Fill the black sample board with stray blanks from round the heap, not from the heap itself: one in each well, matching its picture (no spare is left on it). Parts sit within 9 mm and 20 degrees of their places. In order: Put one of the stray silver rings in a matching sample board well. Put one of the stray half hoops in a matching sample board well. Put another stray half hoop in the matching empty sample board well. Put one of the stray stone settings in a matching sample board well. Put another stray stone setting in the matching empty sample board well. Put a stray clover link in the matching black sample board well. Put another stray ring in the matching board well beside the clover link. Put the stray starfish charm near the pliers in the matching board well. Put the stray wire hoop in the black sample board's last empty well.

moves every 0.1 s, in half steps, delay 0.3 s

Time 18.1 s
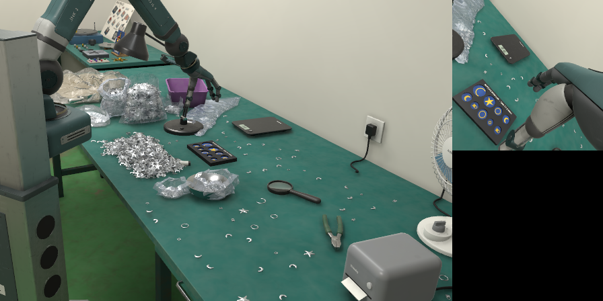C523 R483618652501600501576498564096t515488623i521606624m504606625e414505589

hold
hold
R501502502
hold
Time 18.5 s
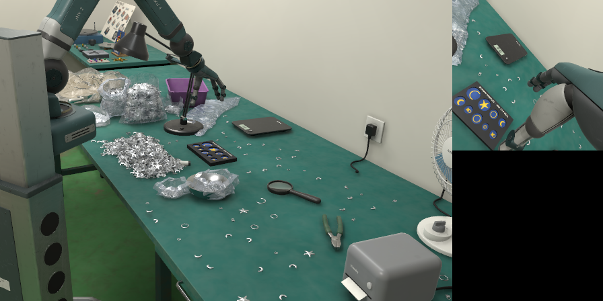C523 R485618654501600501577498564096t515488623i521606624m504606625e416505592

hold
hold
B500500500
E492500
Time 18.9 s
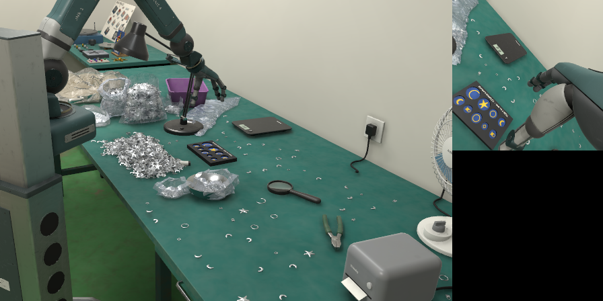C523 R486618654501600501577498563096t515488623i521606624m504606625e416505592

E476500
E454499
E429499
E404498
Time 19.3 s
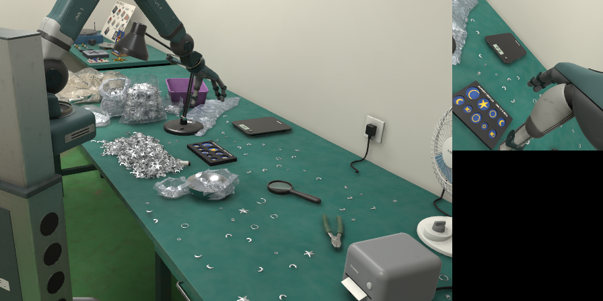C523 R486618654501600501577498563096t515488623i521606624m504606625e416505592

E380498
E360497
E343497
E330497
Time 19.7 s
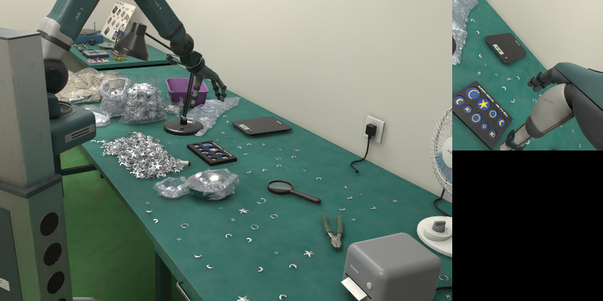C523 R486618654501600501577498563096t515488623i521606624m504606625e416505592

E321497
E317497
E316497
E321497
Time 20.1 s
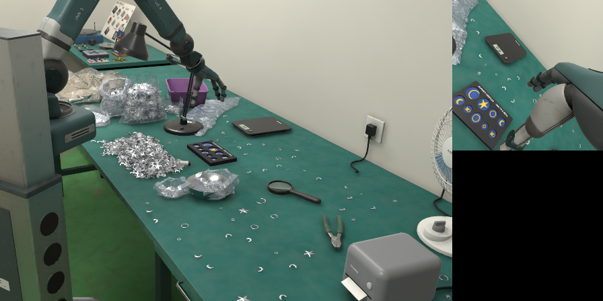C523 R486618654501600501577498563096t515488623i521606624m504606625e416505592

E330497
E343497
E359497
E379497
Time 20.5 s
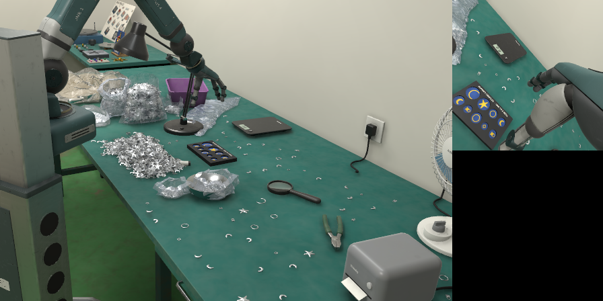C523 R486618654501600501577498563096t515488623i521606624m504606625e416505592

E402498
E428499
E455499
hold
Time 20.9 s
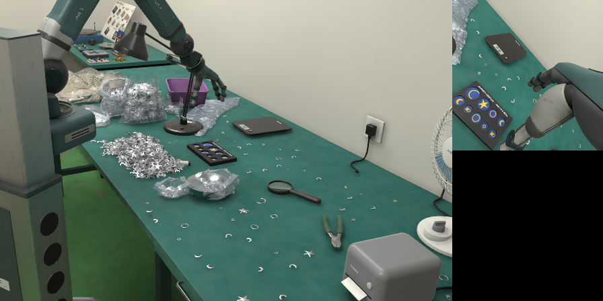C523 R486618654501600501577498563096t515488623i521606624m504606625e416505592

hold
hold
hold
hold
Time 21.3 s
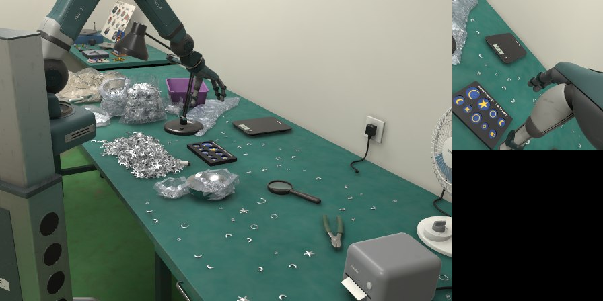C523 R486618654501600501577498563096t515488623i521606624m504606625e416505592

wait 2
Rm500497500
Ri498500500m500480498
Ri496500500m500453483
Ri495500500m502445459
Rm502463455
Ri498500500m502486469
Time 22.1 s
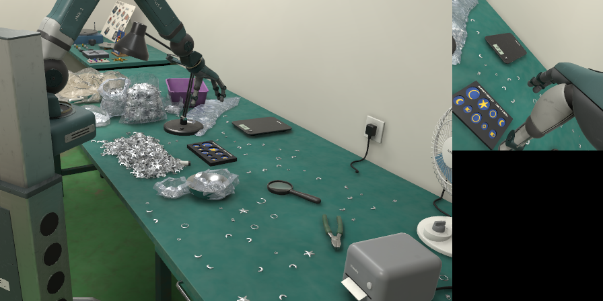C523 R486618654501600501577498563096t515488623i521606624m504599625e416505592

hold
hold
R510508480500504500500t500502501i500498501
R523516457500510500500t500512501i500489501m500500499
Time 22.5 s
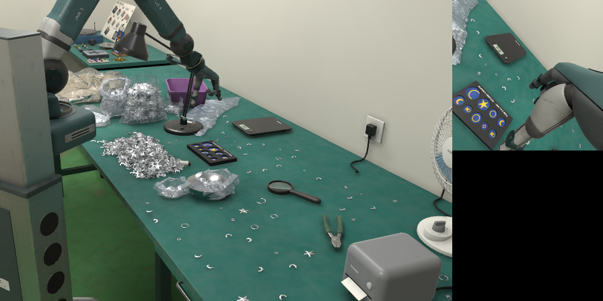C523 R486618654501600501577498563071t515488623i516604624m506544578e416505592

R535524431500516500500i500489501
R543528417502520501500t500512501i500487497
R546532407502524501500t500507499i500487488
R549532404500524500500t500504497i500486483
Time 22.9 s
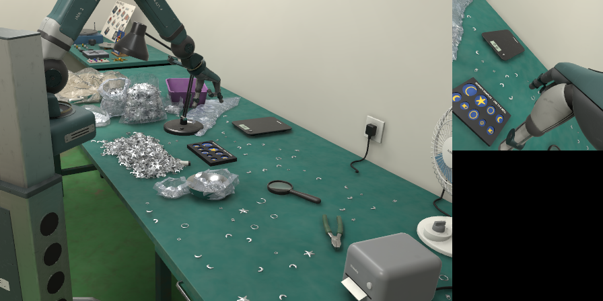C523 R488619649501600501580498561066t515491624i516600625m506543575e417505591

R551532405500524500500t500506493i501490487
R550532402500524500500t500511485i501490494
R550534402500524500500t500510485i501492499
R550534402500524500500t501510489
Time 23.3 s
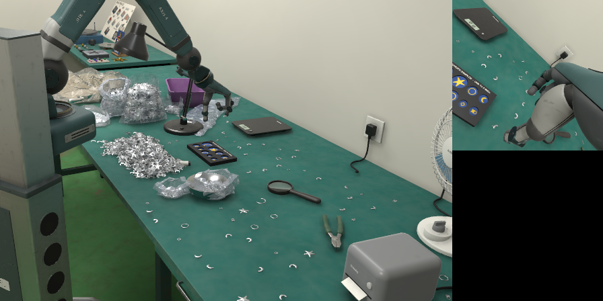C523 R497626632501600502588498547043t515504624i516580614m506543574e423506586

R550536402501522498500t501509495
R549538404501522498500t500502500i501497499
R547538404500522500500t500506498i502491496m500500498
R547538404500522500500t501502499i500501500m500501500
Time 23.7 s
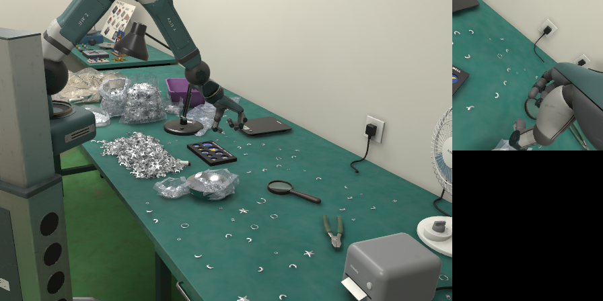C523 R507633612501600502595498531025t516517608i517570608m506543574e431510581

R547538404500522500500t500502499i499502501m500500501
R547538404501522498500t501501500i499505502m500500501
R547540405501520498500t500501500
R546542407501520498500
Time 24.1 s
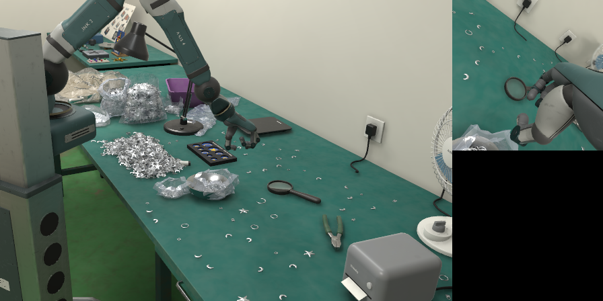C523 R517641593501600503599498515015t517524606i518564606m506544573e440516574

R546550409500518500500
R543558413500516500500
R538566422501516498500
R533570431501514498500
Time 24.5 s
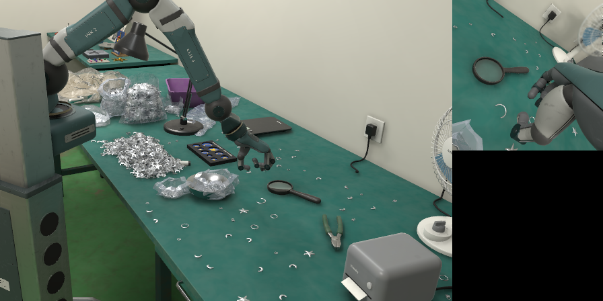C523 R527650574502600503600498500017t517525606i517569608m506544574e448525566

R525560445501510498500
R518544460501508498500
R509522478
hold
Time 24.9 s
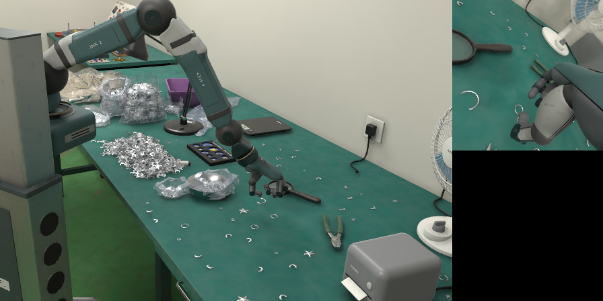C523 R536663558503600504599498488017t517525606i517569608m506544574e457538559

R501500498
hold
hold
R506506508500498500500
